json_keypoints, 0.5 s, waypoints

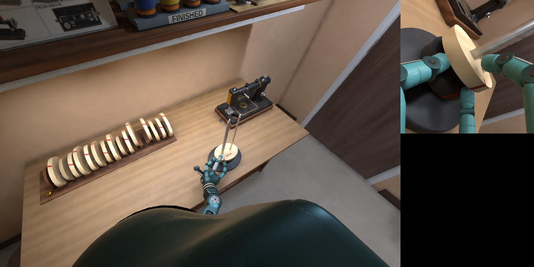R 346 -359 70, 45 -89 -4, -77 -41 49, 40, tips 0 -30 153, 23 13 153, -25 14 153. Base. Head -36 54. Camera 89 -43 851, 48 -35 -81, -59 -81 0
{"arm": {"points": [291.7, -251.7, 74.2, 369.2, -346.2, 55.1, 323.0, -370.9, 84.3], "thumb": [0.0, -29.8, 152.7], "index": [22.7, 13.1, 152.5], "middle": [-25.0, 14.4, 152.8]}, "base": [0.0, 0.0, 0.000], "head": [-0.628, 0.941]}

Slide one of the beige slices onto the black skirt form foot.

{"arm": {"points": [289.2, -246.8, 92.5, 362.5, -337.7, 53.2, 322.1, -364.9, 80.4], "thumb": [0.0, -26.4, 152.7], "index": [23.0, 12.9, 152.4], "middle": [-22.9, 12.8, 152.4]}}
